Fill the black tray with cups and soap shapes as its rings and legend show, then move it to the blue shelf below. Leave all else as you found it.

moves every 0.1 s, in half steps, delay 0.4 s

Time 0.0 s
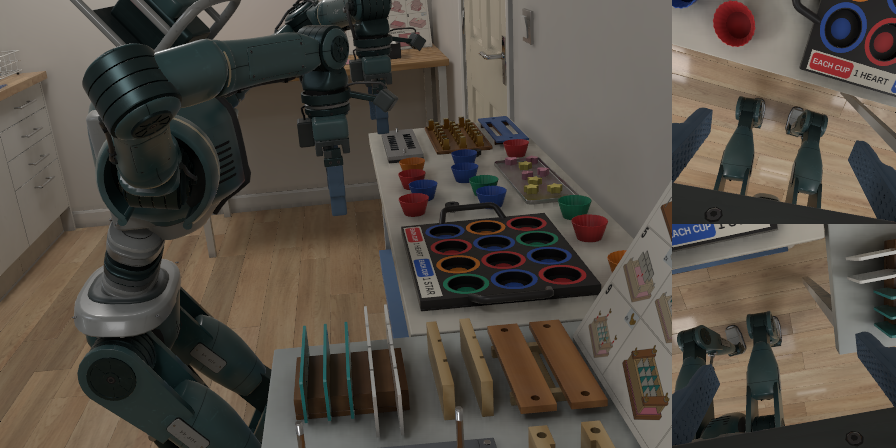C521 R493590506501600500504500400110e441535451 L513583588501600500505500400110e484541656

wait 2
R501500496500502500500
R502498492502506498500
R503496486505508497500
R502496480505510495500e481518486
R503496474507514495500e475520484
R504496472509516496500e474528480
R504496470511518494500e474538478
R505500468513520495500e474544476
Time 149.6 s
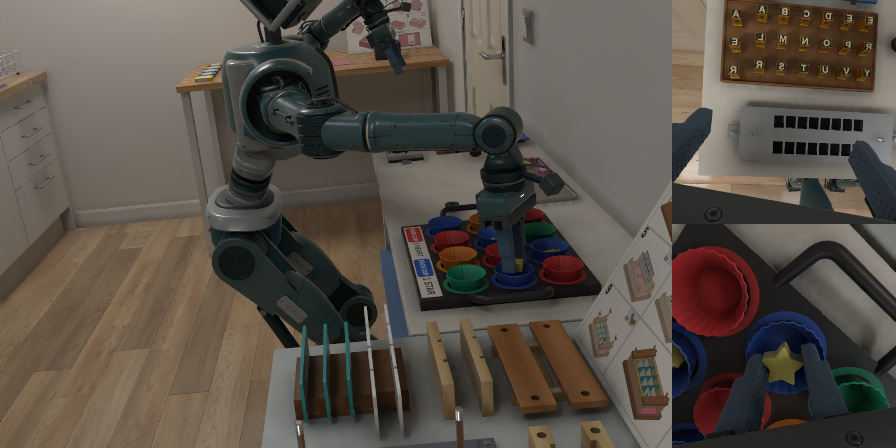C521 R558628513508600495440500420029e489575553 L540587760538592494484500401110e479569819

R524490581502484502500
R527496594500480502500
R528498598500480502500
R530500600502480502500
R530502600502480502500
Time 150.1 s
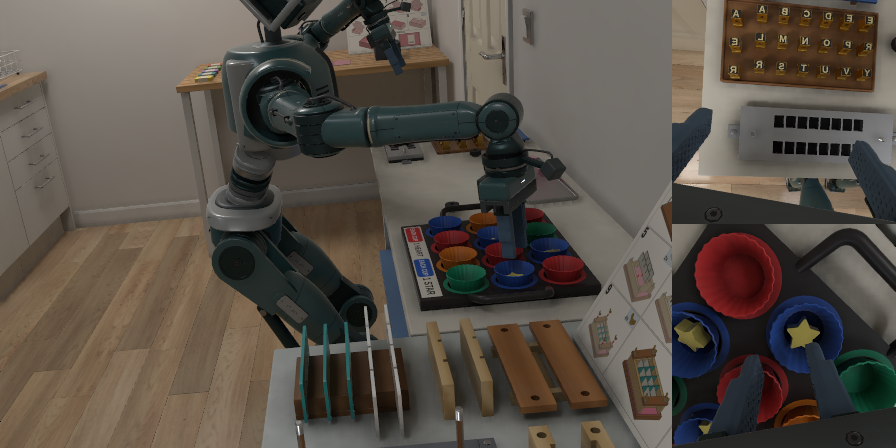C521 R560624520507600495442500418035e488574553 L540587760538592494484500401110e479569819

R530500600502478502500
R530500598502478502500e534492511
R530500598502480502500e540490515
R528500598502480502500e541488517
R528500598502480502500
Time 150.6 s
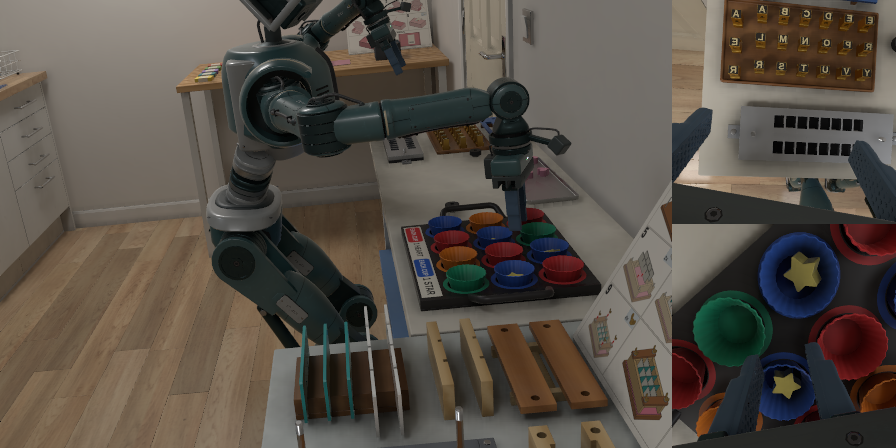C521 R568623547506600496459499409035e490574554 L540587760538592494484500401110e479569819

R530498598502480500500
R530502600502480502500
R530500598500480502500
R530500598500478502500
R530500598502478502500
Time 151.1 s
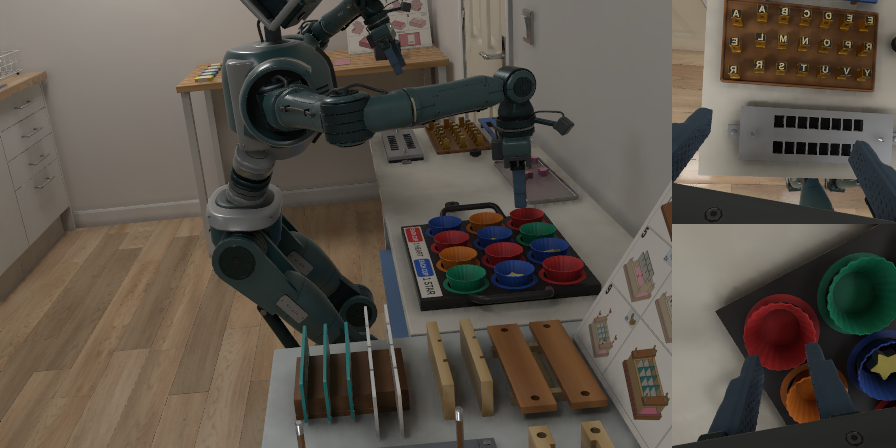C521 R576623574504600498477499403035e501571558 L540587760538592494484500401110e479569819

R530500598502480502500e556490547
R528500598502480500500e555488550
R530500598500480500500
R530500598500480502500
R530500598502480502500
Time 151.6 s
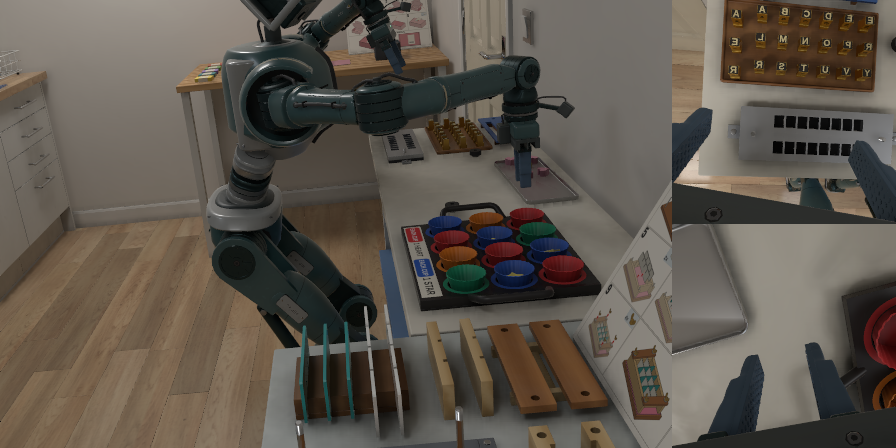C521 R584623601503600499497499400035e516571568 L540587760538592494484500401110e479569819

R528502598502480502500
R527512594502480502500
R526522587502480500500
R519532563500486500500
R511536535500492500500
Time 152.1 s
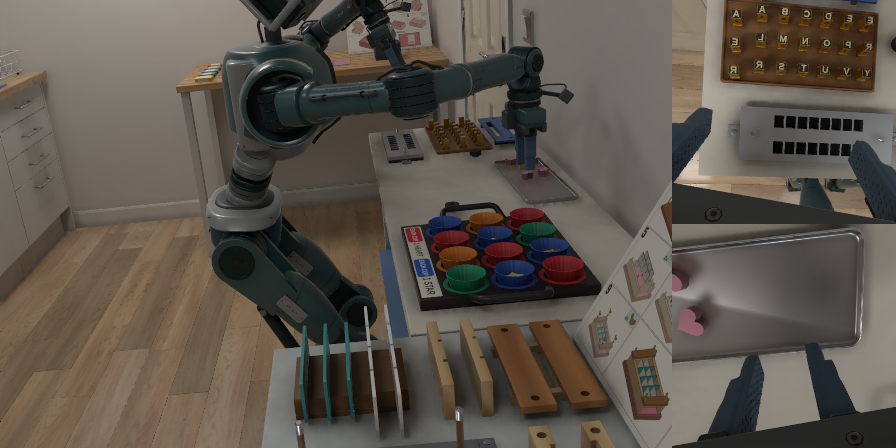C521 R592623628501600500516500401035e531569585 L540587760538592494484500401110e479569819

R503526513
hold
R500500500
hold
R500502498500500500497
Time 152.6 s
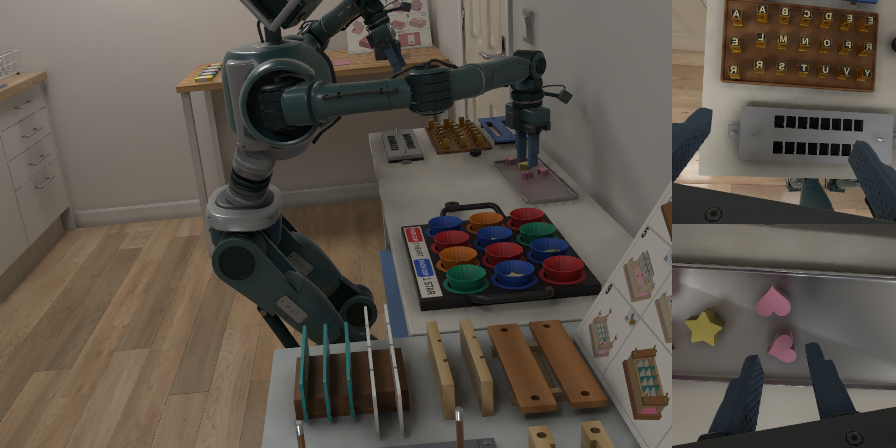C521 R598629647499600500530500405035e540572601 L540587760538592494484500401110e479569819

R500510498
R498518498500500498497
R498522498
R500522498500500500497
R500516500
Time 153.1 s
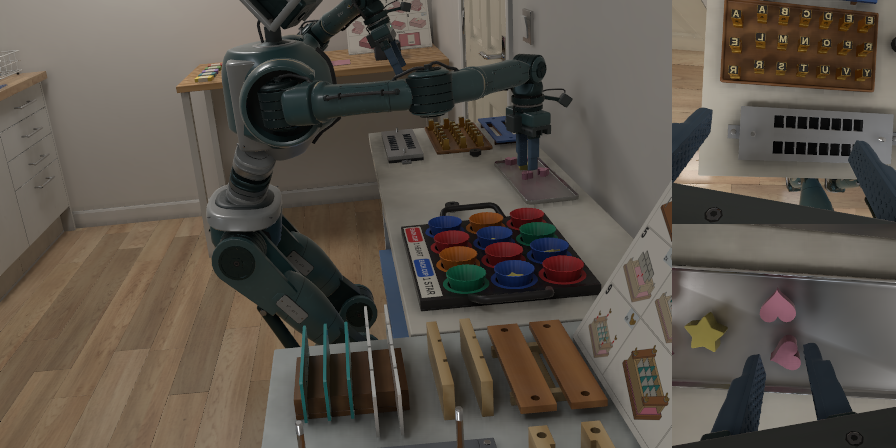C521 R598631648500600500530500405032e540573601 L540587760538592494484500401110e479569819

R500506502500500500497
hold
R500500500500500500497
hold
hold
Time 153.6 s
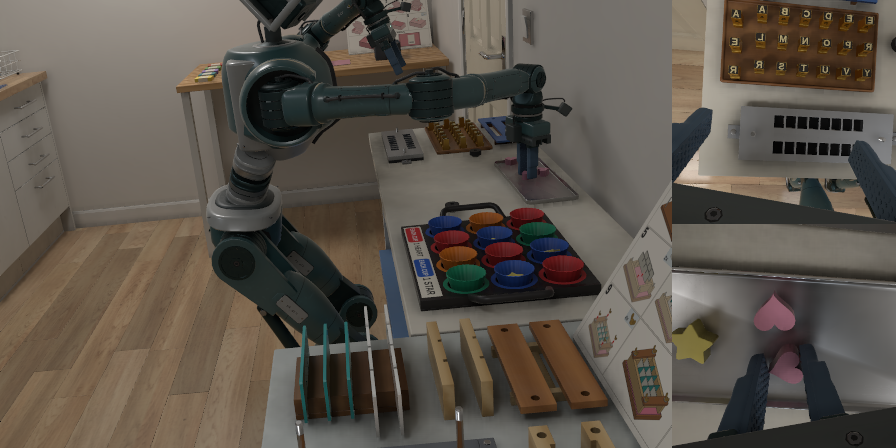C521 R598636647500600500531500405024e540575600 L540587760538592494484500401110e479569819

hold
R500496500500500500497
R500474498
R500448492500502500500
R492434472500506500500
R485434448500510500500
R478454420500514500500e466474438
R474478402500514500500e456482427
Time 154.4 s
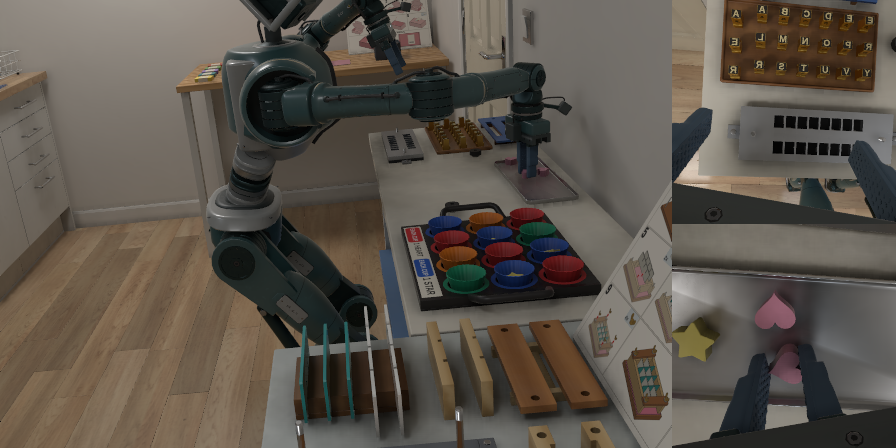C521 R598634647500600500531500405024e539574600 L540587760538592494484500401110e479569819

R471494396500514500500
R471498394500514500500
R471500394500516502500
R471500394500516502500
R473500394498514500500
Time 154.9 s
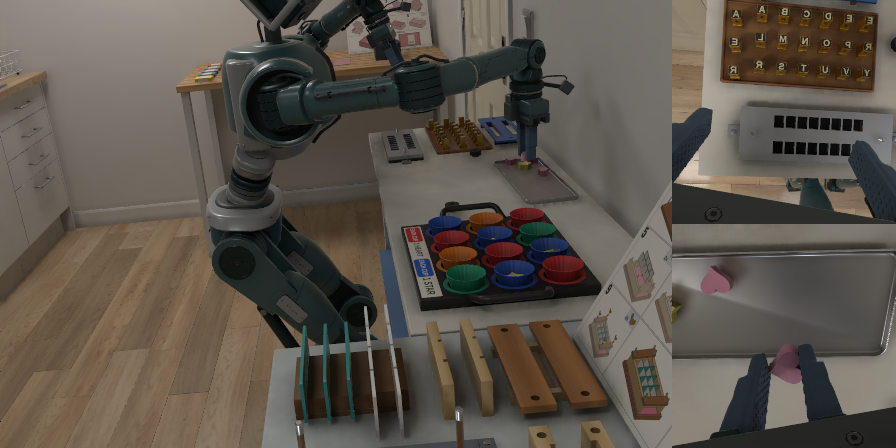C521 R593620631500600500521500402024e532567587 L540587760538592494484500401110e479569819

R473500394498514500500
R471500394500514500500
R471502396500516500500
R473510398500516500500
R476518409500512502500
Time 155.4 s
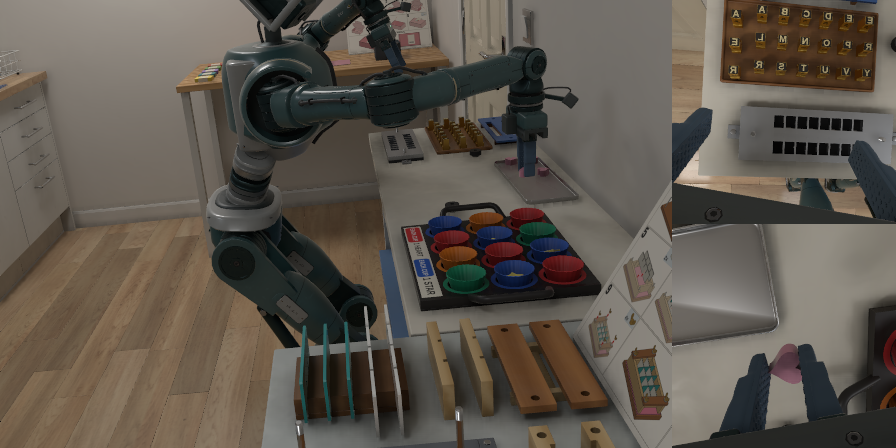C521 R586620602500600500507500400024e518569570 L540587760538592494484500401110e479569819

R485530437500508502500
R491536467500506500500e485502493
R497526487e493498496
Re498504498
hold
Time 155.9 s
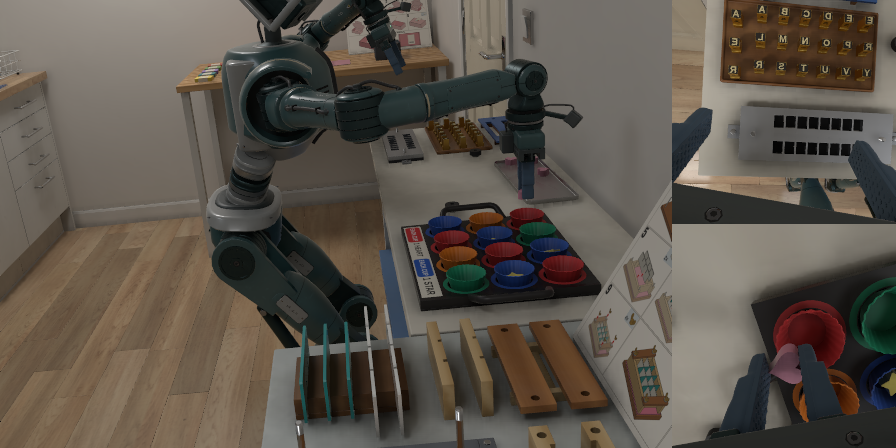C521 R578622574500600501494501400024e505572560 L540587760538592494484500401110e479569819

hold
hold
hold
hold
hold
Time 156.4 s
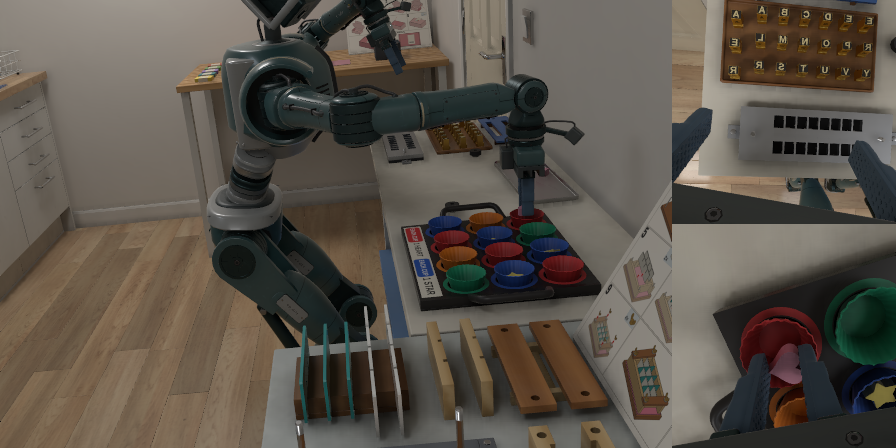C521 R577627570500600501491501400024e503573559 L540587760538592494484500401110e479568819

R502498502
hold
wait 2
R500498500500500500514
R502496502
R505486515
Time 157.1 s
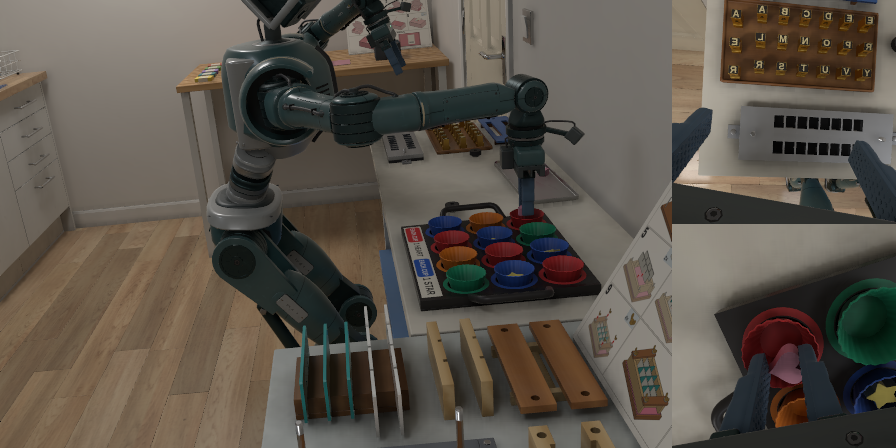C521 R577627570500600500491500400024e503573559 L540587760538592494484500401110e479568819

R513480535498498498500
R524484562499496494500
R531492584500494490500
R535496593501494488500
R537500596501494488500e539490527
R539500598501494488500
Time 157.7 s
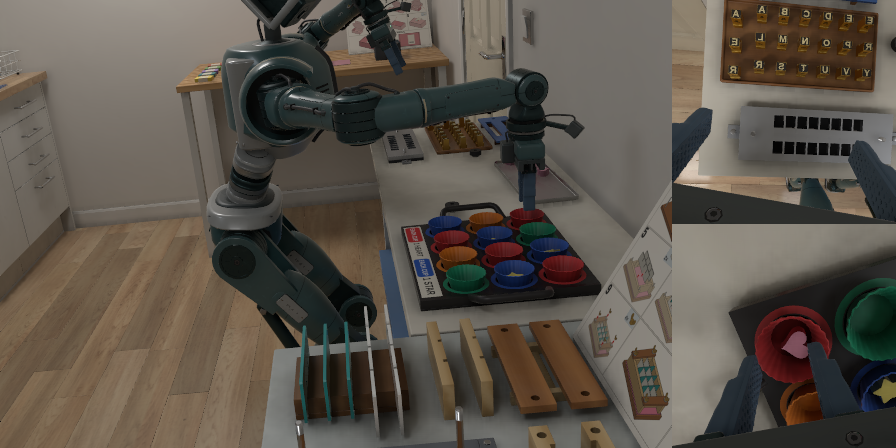C521 R579624574501600500492500400038e505572560 L540587760538592494484500401110e479568819

R539498598499494487500
R537500596499494487500
R537502596501492488500
R537500598501492486500
R537500596501494486500
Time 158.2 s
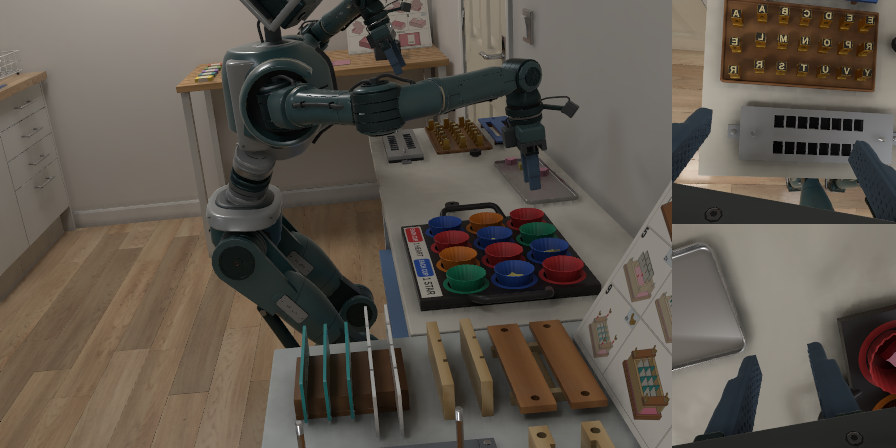C521 R588623598511599500497501400038e514570567 L540587760538592494484500401110e479569819

R537500596501494488500
R537502596501492488500
R535512593501492488500e541496560
R533522585501494488500e535502556
R524530560500496490500
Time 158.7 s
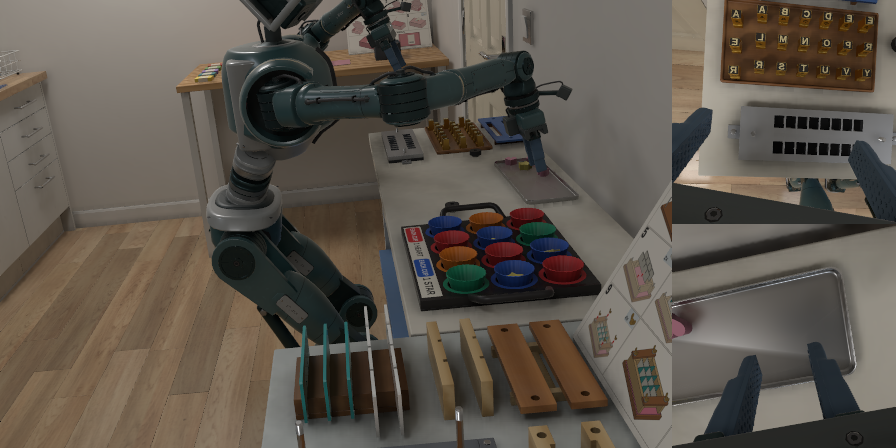C521 R598623625523597501504500400038e526570578 L540587760538592494484500401110e479569819

R513536533
R506526511
hold
hold
hold
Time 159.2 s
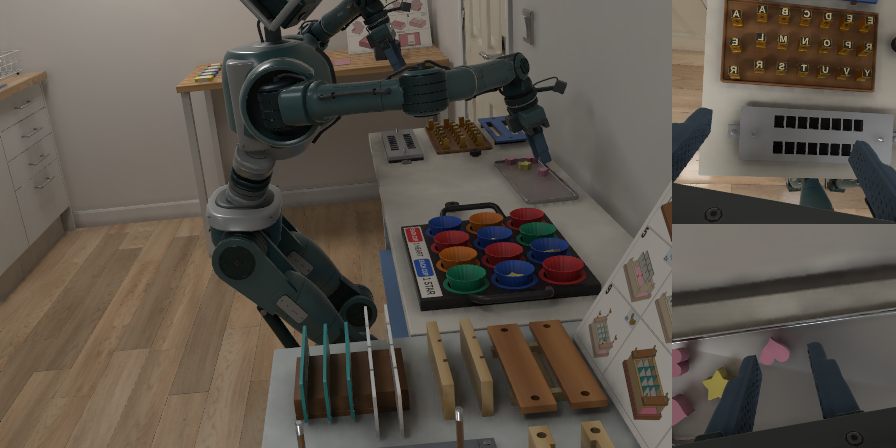C521 R607627648533594503510499400038e536571593 L540587760538592494484500401110e479569819

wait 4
R500508500500498498497
R500516500502498498500
R500520500502500500497
R500518500500500500497
R500512500500500500497
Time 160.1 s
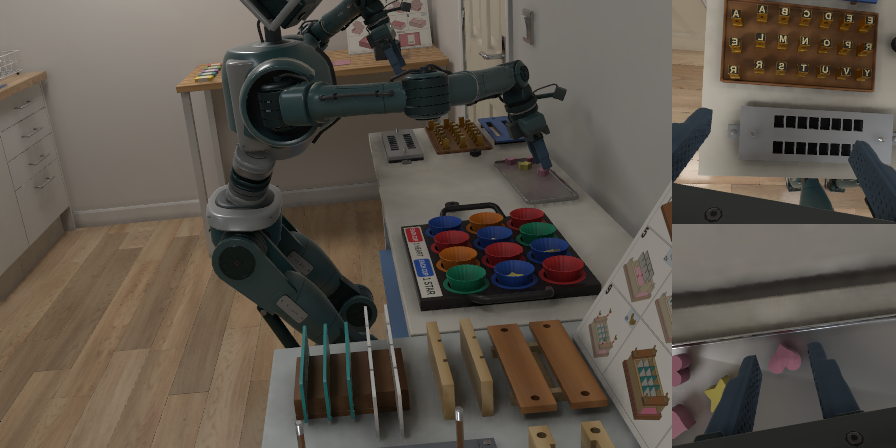C521 R608631649534594503510499400038e537573595 L540587760538592494484500401110e479569819

R500504500500500500497
R500500500500500500497
R500500500500500500497
R500500500500500500497
hold
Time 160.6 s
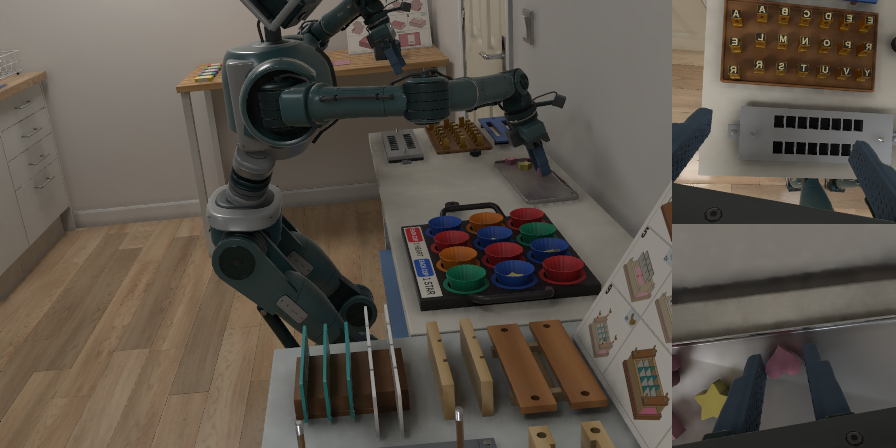C521 R608635649534594504511500401031e537575594 L540587760538592494484500401110e479569819

R500500500500500500497
R500496500
R500474498
R499450494500502500497
R494436472500506500500
R487438446500510500500
R482456421500514500500
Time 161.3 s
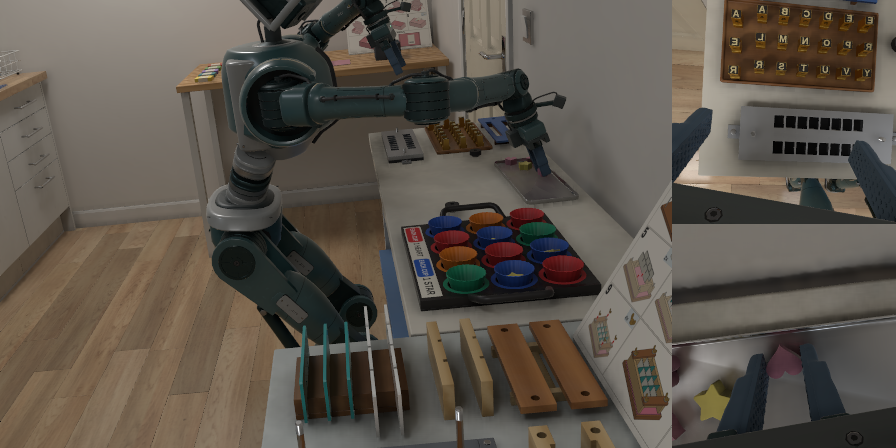C521 R608635649534594504511500401027e537575594 L540587760538592494484500401110e479569819

R480478402500514500500
R478494393500514500500
R476498393500514500500
R475500395500516500500
R477500395500516500500
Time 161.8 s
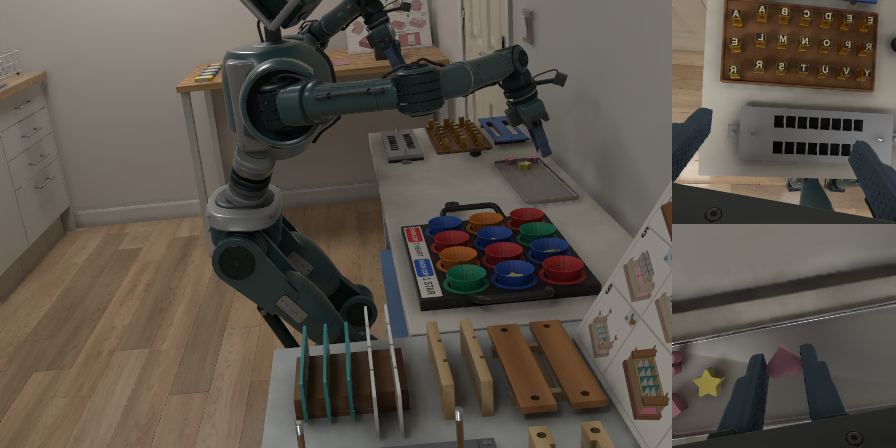C521 R605621639535594501503500400027e532569586 L540587760538592494484500401110e479569819

R478500393500514502500
R476500393500514502500
R476500393500516500500e448498465
R478500393498516500500
R477500395498514500500
